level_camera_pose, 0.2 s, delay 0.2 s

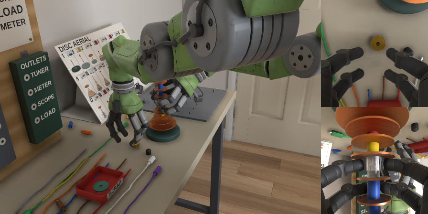R -32 415 860, -81 52 -29, 34 0 -94, 21, tips 18 -19 131, 18 18 131, -18 15 130, -18 -15 130. L -113 474 778, 0 100 0, 88 0 -48, 31, tips 18 24 147, 18 -24 146, -18 -24 147, -18 24 146. Base. Camera 520, -2 44 90, 100 4 0
R492604465419552471534500406021t500500500i500500500m500500500r500500500 L472619445500600500588500452031t500500500i500500500m500500500r500500500 B500500500

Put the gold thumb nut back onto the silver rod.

R492604465419552471534500406017t500501500i500497499 L471619448500600500537500407031m500500499
